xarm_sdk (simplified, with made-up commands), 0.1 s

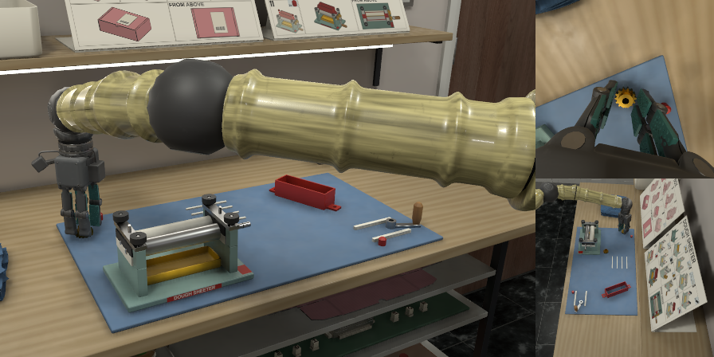R 685 -909 38, 0 0 -100, -44 -90 0, 35. Base. Camera 653 220 562, -28 -89 -37, -96 29 3
arm.set_servo_cartesian([684.6, -908.8, 38.0, -179.9, 0.0, -26.3])
arm.set_gripper_position(268)
base.move(0.0, 0.0, 0.0)

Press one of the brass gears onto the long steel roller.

arm.set_servo_cartesian([683.9, -909.3, 38.2, -179.9, 0.0, -26.3])
arm.set_gripper_position(86)
base.move(-0.1, 0.0, 0.0)
